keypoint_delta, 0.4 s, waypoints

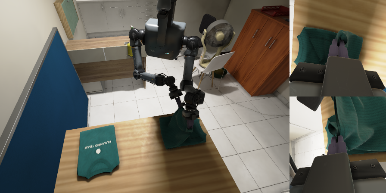R 282 842 660, 41 64 -65, -90 39 -18, 4. L 315 838 478, 9 89 -45, -98 0 -19, 5. Base. Camera 1838, 1 75 67, 100 -1 0

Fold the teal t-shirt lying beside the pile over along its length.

R499499499504498501496502500 L499500499495499500504499501 B501499500
